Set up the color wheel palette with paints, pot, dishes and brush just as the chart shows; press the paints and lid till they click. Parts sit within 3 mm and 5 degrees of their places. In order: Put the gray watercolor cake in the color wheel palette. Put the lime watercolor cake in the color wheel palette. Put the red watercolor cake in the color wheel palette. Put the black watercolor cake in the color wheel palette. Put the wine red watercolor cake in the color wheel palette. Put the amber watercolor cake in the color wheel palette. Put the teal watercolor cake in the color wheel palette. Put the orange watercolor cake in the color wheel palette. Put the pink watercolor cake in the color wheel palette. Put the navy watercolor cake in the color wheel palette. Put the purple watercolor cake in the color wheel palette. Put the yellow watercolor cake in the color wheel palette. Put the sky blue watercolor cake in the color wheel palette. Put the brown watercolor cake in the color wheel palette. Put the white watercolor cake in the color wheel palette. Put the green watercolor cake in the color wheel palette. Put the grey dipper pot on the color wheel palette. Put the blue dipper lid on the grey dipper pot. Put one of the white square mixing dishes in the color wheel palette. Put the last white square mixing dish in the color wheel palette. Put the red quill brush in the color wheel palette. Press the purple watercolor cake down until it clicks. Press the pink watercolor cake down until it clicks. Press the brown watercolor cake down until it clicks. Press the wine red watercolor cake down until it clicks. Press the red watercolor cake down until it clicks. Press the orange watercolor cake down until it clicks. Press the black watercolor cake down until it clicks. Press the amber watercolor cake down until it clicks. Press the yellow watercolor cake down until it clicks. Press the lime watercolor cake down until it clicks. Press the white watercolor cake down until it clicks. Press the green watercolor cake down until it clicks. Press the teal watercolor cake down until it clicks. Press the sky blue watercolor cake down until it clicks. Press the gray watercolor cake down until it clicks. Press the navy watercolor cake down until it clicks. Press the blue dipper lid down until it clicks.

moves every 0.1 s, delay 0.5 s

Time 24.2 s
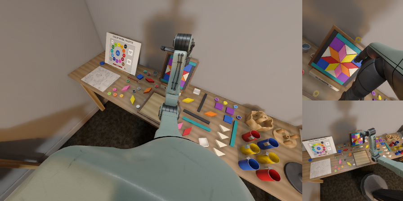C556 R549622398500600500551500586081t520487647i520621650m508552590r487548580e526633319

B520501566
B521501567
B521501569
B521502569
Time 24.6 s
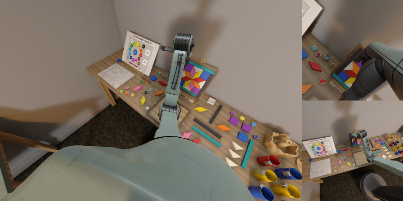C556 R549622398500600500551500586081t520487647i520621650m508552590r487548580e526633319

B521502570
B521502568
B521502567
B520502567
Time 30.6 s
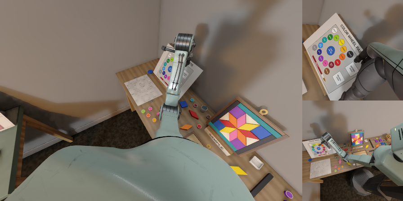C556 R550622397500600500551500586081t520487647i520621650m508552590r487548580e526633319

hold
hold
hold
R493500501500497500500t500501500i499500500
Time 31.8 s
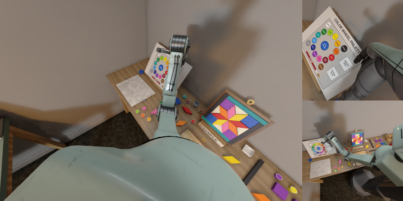C556 R541624398500600500543500590073t520492649i520615650m508552590r487548580e523635319

R492544455499507500500t500510500i500489500
R500544455499507500500t500509500i500495500
R506544456499506501500t500509500i500495500
R514543456499502501500t500500499i500496500
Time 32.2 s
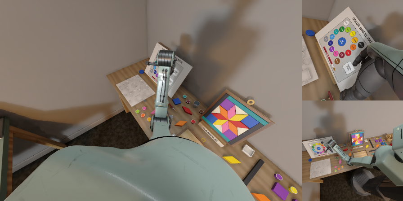C556 R524639386500600501539499592050t520507649i520600650m508552590r487548580e513650303

R521541457499497500500t500511498i501484497m500500497r500500497
R527536460499491500500t500501500i500498500m500500499r500500499
R530531465500487500500t500504500m500500501
R528526472500487500500m500500502r500500502
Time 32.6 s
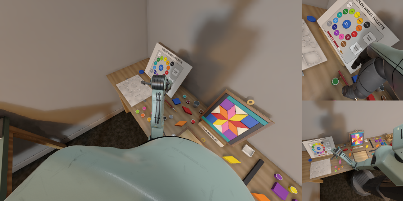C556 R522656369500600501547499588036t520517649i520591650m508552590r487548580e510661284

R523522479500489500500r500500501
R515519487500494499500
R507516494500498499500
R502509498
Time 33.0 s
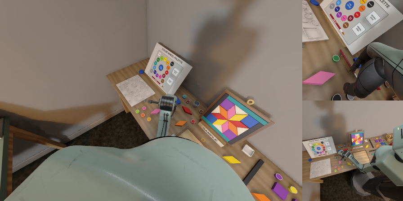C556 R532673351500600500539500592025t520524648i520583649m508552588r487548578e510668257

hold
hold
R500509501i500498500
R501518501t500504501i500495500
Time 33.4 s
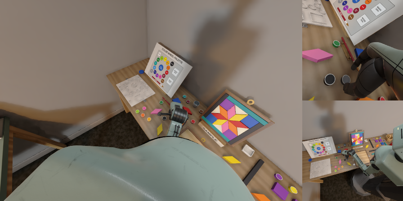C556 R541683342500600501526500596027t520524648i520587650m508552590r487548580e508669243

R501516500i500495500
R500509500500500500500t499504500i500494500
R500504500t499506500i500494500
Ri501494500
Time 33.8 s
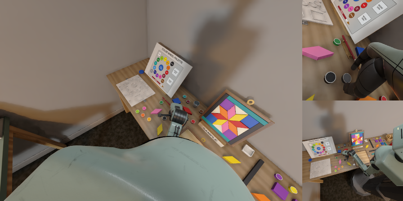C556 R541685342500600501527499596027t520524648i520587650m508552590r487548580e508669243

R500501499t500505500i501493500
Rt501505500i501493500
Rt500504499i500495499
Rt501509498i501490497m500500497r500500497
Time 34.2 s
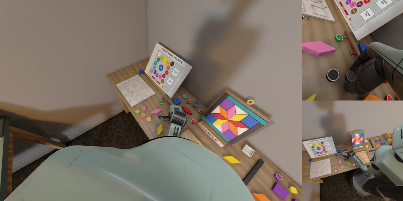C556 R541690342500600500527500596019t519529649i520581650m508552590r487548580e507669240

R500500500t501515496i502485495m500499496r500500496
R500492500t502516496i503484495
R498483501500499500500t502517495i503483495m500500496r500500496
R491475507500498500500m500500496
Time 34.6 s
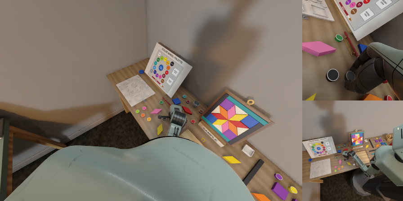C556 R541690342500600501527499596014t519532649i521578651m508552590r487548580e507669240

R482472515500497500500t501517496m500500496r500500497
R470477526499496500500m500500496r500501497
R459484534499495500500
R451492540500493500500m500500496r500501497
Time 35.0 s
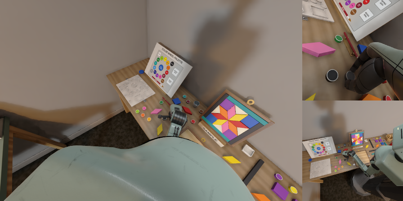C556 R541688342500600500526500596012t519533649i521576650m508552586r487548576e507669241

R448497542500492501500
R447499543500492501500m500501497r500501497
R448500543501493501500
R448500543501493501500
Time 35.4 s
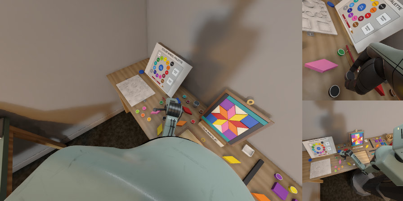C556 R528677353501600500520500598012t519533649i521576650m508552580r487549571e510669254

R447500543501492501500m500501499r499502499
R448500542501492501500
R448500542501493501500
R448500543501493501500
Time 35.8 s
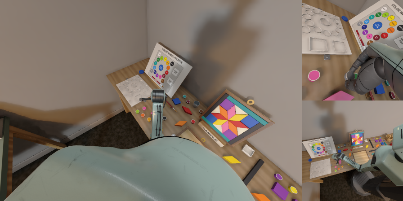C556 R508676370501600499510501599012t519533649i521576650m508553577r487550569e509667266

R448500544502492501500
R449500543502493501500
R451500541501493501500
R455499537501493501500
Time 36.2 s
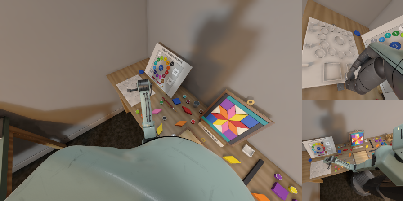C556 R482676391501600499498501600013t519533649i521576650m508554576r486552567e500659287

R459500535502494501500
R463502532502495501500
R469505527502496501500
R473508523502496501500
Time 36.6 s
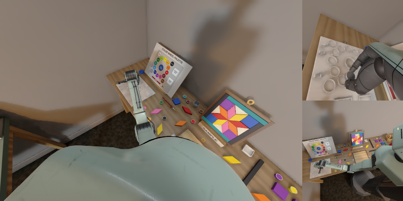C556 R459677410501600498487502599013t519533649i521576650m508554576r486552567e490648304

R478511520501497501500
R485517516501498501500
R491520510502498501500
R497516504
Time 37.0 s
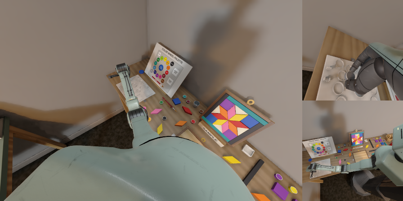C556 R442677423501600499478502598013t519533649i521576650m508554576r486552567e482634316

R501508501
R502504500t503517495i502484495
hold
hold
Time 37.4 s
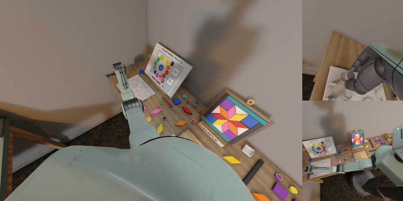C556 R435683430501600498475502597013t519533649i521576650m508554576r486552567e478625322

hold
R501502501t501510498i502490498
R500504501t500502500i500498500
R500503501t500499500i500501500
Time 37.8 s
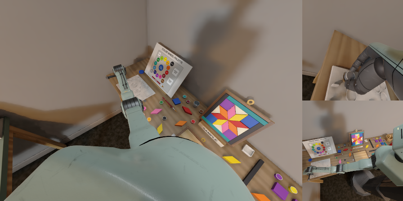C556 R434686430500600500474500597013t520534649i521576650m508554576r486552567e478625322

hold
R500500500t500499500
R500498499t500499500i500501500
R500491499t500496500i499504500
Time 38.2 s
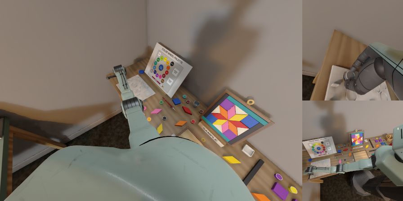C556 R434687431500600500474500597014t520533649i521577651m508554576r486552567e478624323

R501484498t500493500i499509499m500500502r500498505
R505482492500501500500t500493500i499509499m500498509r500499506
R509482484t499496500i499506500m500499510r500499506
R513485478499501500500i500502500m500499509r501499506
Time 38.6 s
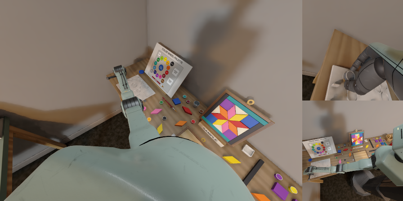C556 R434688431500600500474500597016t520531649i521579651m508554576r486552567e478624323

R515490473499502500500m500500506r501499505
R517495469499502500500i500499500m500500503r500498505
R518497468499502499500m500500502
R520498464499503499500r500499502
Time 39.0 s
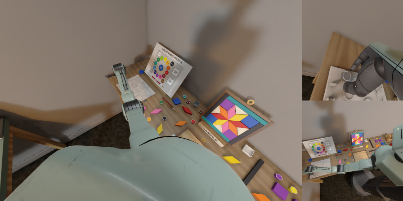C556 R436680427500600501475499597027t520524649i520588650m508552583r486551573e479630319

R522499459499503500500
R525501455499503500500
R528501451498503499500
R530501447498503499500
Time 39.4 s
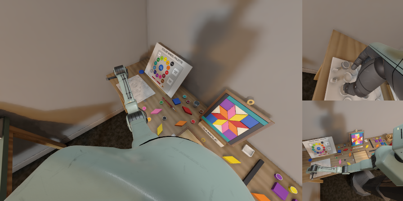C556 R442677416499600501478499597027t519524649i520588650m508552589r486549578e483640311

R531501444499504500500
R532502442499504500500
R531503443498503499500
R529506447498503499500
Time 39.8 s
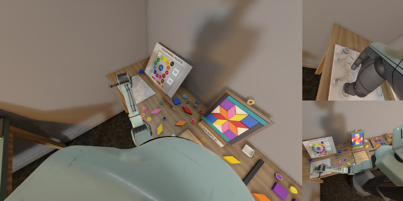C556 R452676397499600501482499598027t519524649i520588650m508552589r487548580e489653296

R524512457498503499500
R518516469498502500500
R510517483
R504514493499501499500
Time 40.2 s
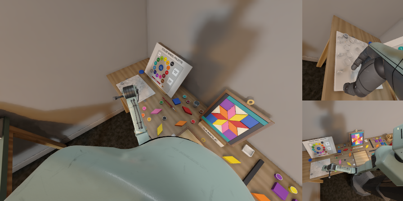C556 R467677370499600502488498599027t519524649i520588650m508552589r487548580e499665270

R501508498
hold
hold
R500502500t500501500i500499500
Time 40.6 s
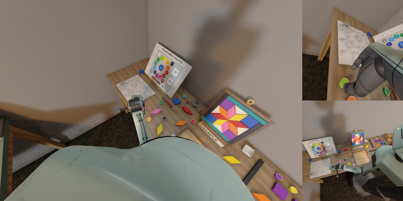C556 R475682355499600501491499600027t519524649i520588650m508552589r487548580e504669255

R501509500t500505500i500495500
R502517500t500506500i500494500
R501515499t500506500i500494500
R500509499t500505500i501494500
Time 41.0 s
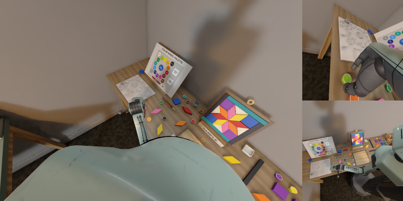C556 R475684355500600500492500600027t519524649i520588650m508552589r487548580e505669253

Rt500505500i501494500
R500501500t500505500i501494500
Rt500505500i501493500
Rt500504499i501494499
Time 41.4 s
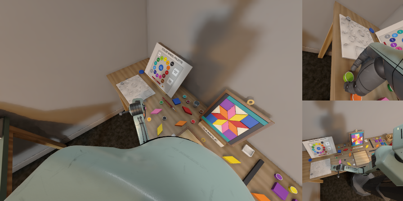C556 R476689355500600500492500600020t519529649i520583650m508552589r487548580e506669252

Rt501509497i502489497m500500497r500500497
Rt501515495i502484494m500500496r500500496
R500500500t501516496i502484495
R500493500t501517496i502484495m500500496r500500497
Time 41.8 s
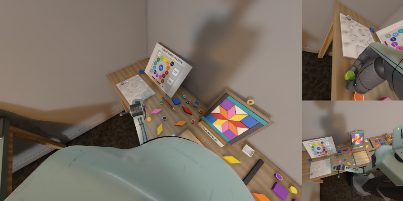C556 R475690355500600500492500600013t520533649i520579651m508552589r487548580e506669250

R500484502m500500496r500500497
R500475510m500500496r500500497
R499472521m500500496r500500497
R498476537m500500496r500501497
R498483551
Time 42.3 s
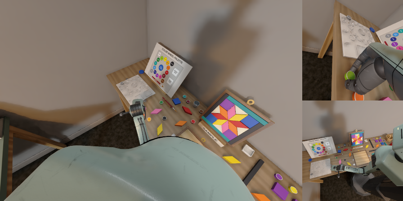C556 R475690355500600500492500600012t520534649i521577650m508552586r487549576e506669250

R497491560m500501497r500501497
R497497564
R497499565
R497500563t502516496m500501499r500501498
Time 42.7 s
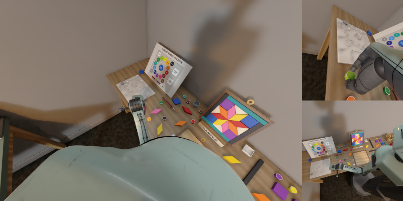C556 R475680361500600500492500600012t519534649i521577650m509552580r487549572e502667264

R497500560
R497500556
R498500552
R498501546
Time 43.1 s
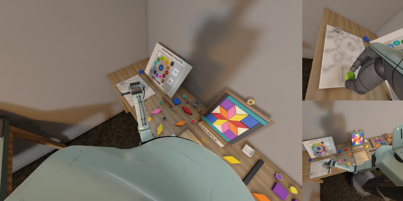C556 R474676388500600499492501600012t519534649i521577650m509553577r487550569e498658288

R498501543
R498502539
R498505533
R498508529
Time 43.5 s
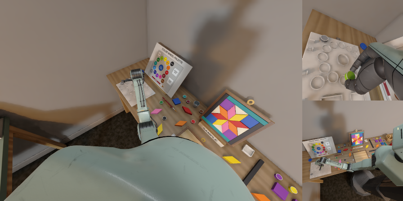C556 R473676414500600498492502600013t520534649i521577650m509554576r487551567e496646308

R498510527
R498515521
R499520514
R500517506
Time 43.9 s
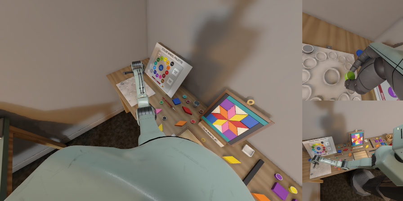C556 R472677432500600498492502600013t520534649i521577650m509554576r487551567e494632321

R500510501
R500505499
hold
R500501500
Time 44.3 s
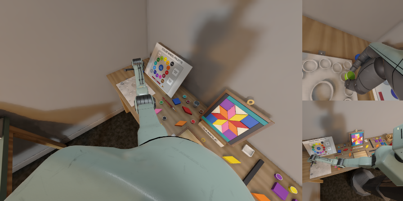C556 R472681442500600499492501600013t520534649i521577650m509554576r487551567e493623328

hold
Rt501512497i502488497r500501500
R499502500t500504499i500496499
R499505500t500499500i500501500r500499500
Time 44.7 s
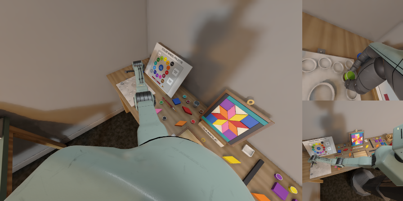C556 R472686444500600500492500600013t520534649i521577650m509554576r487551567e493620330

Rr500499500
Rt500499500
Ri500501500
R500498500t500497500i499503500
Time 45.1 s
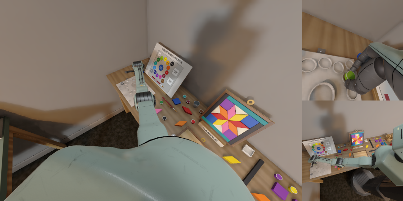C556 R472687444500600500492500600013t520534649i521577650m509554576r487551567e493620330

R500492500t500493500i499507500m500499504r500499504
R501485499t500492500i499508500m500500507r500499506
R504482492t500495500m499500507r500500508
R508482486500500499500i500502500m499500507r500499507
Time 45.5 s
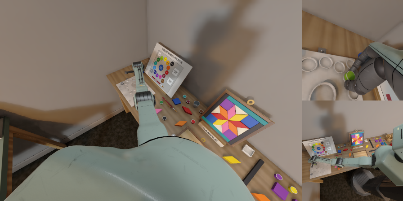C556 R472688444500600500492500600016t519532649i520579650m509554576r487550567e493620330

R512485481m500500503r500499506
R515490476499500498500m500500503r500499504
R518495472499500497500m500500503
R519496471499500497500
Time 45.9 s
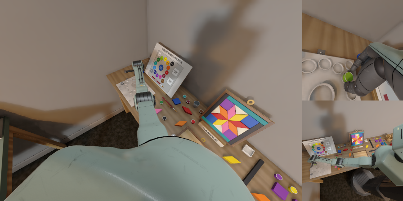C556 R472683443500600500492500600026t519525649i519587650m509553581r487549572e494623328

R522497467499500496500m500500502
R527499461500500494500m500500502
R531501456500500493500
R534502451499500491500
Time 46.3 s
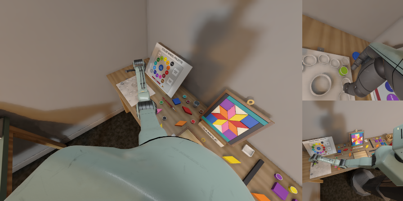C556 R476678436502600501492499600028t519524649i520588650m508553586r487548579e496632321

R536502448499500488500
R536502446499500487500
R538501447499500488500
R540501449499500490500
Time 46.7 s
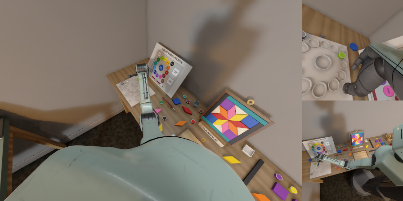C556 R486676421508600502492499600027t519524649i520588650m508553589r487548579e500645309

R543502450499500492500
R546502452499501493500
R547502454499501494500
R549501455499500495500
